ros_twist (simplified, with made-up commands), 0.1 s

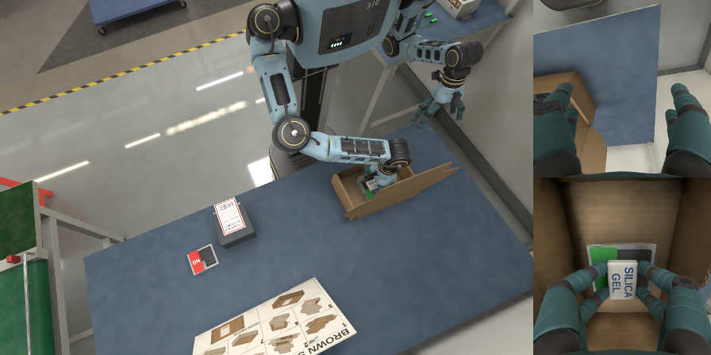R 445 1 858, 0 1 -100, -100 1 0, 31, tips 19 -23 131, 19 24 131, -19 24 131, -19 -24 131. L 341 256 966, 27 -4 -96, 18 98 1, 112, tips 19 66 132, 19 -66 131, -19 -66 131, -19 66 131. Base. Camera 684 -427 1811, -39 8 -92, 36 93 -7

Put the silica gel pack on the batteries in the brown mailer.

right_twist: {linear: {x: 0.000, y: 0.000, z: 0.000}, angular: {x: 0.00, y: 0.00, z: 0.00}}
right_gripper: {position: 0.032}
right_thumb: {thumb_x: 0.000, thumb_y: -0.026, thumb_z: 0.000}
right_index: {index_x: 0.000, index_y: 0.036, index_z: 0.005}
right_middle: {middle_x: 0.000, middle_y: 0.036, middle_z: 0.006}
right_ring: {ring_x: 0.000, ring_y: -0.035, ring_z: 0.005}
left_twist: {linear: {x: 0.000, y: 0.000, z: 0.000}, angular: {x: 0.00, y: 0.00, z: 0.00}}
left_gripper: {position: 0.112}
left_thumb: {thumb_x: 0.000, thumb_y: 0.000, thumb_z: 0.000}
left_index: {index_x: 0.000, index_y: 0.000, index_z: 0.000}
left_middle: {middle_x: 0.000, middle_y: 0.000, middle_z: 0.000}
left_ring: {ring_x: 0.000, ring_y: 0.000, ring_z: 0.000}
cmd_vel: {linear: {x: 0.000, y: 0.000}, angular: {z: 0.00}}
